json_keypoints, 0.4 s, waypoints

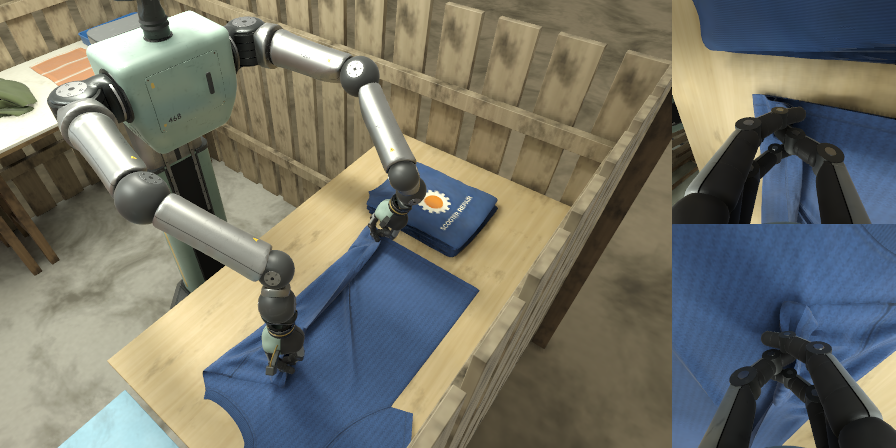R 672 -190 44, 0 0 -100, -80 -61 1, 0, tips 0 5 141, 23 -14 139, 0 18 152, -23 -14 139. L 554 268 42, -37 -3 -93, 93 9 -37, 0, tips 0 -2 141, 23 13 139, 0 -15 150, -23 11 140. Base. Camera 1139 -469 1056, -50 48 -72, 71 71 -2
{"right": {"points": [672.3, -189.6, 164.3, 679.8, -184.1, 44.3, 663.9, -196.2, 44.4], "thumb": [0.0, 4.9, 141.3], "index": [23.0, -14.1, 138.9], "middle": [0.0, 17.9, 152.1], "ring": [-23.0, -14.3, 138.9]}, "left": {"points": [598.7, 271.7, 153.7, 563.7, 269.1, 38.6, 545.2, 267.4, 45.9], "thumb": [0.0, -2.0, 140.8], "index": [23.0, 13.2, 139.3], "middle": [0.0, -14.9, 150.5], "ring": [-23.0, 10.9, 139.8]}, "base": [0.0, 0.0, 0.000]}

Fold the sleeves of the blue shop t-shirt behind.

{"right": {"points": [672.5, -187.8, 156.6, 680.0, -182.2, 36.6, 664.0, -194.5, 36.7], "thumb": [0.0, 22.1, 127.8], "index": [23.0, -13.7, 138.3], "middle": [0.0, -17.0, 136.9], "ring": [-23.0, -14.4, 138.9]}, "left": {"points": [598.9, 270.3, 148.2, 563.9, 267.8, 33.0, 545.4, 266.1, 40.4], "thumb": [0.0, -21.2, 126.5], "index": [23.0, 12.5, 139.0], "middle": [0.0, 15.0, 136.9], "ring": [-23.0, 12.5, 138.8]}}
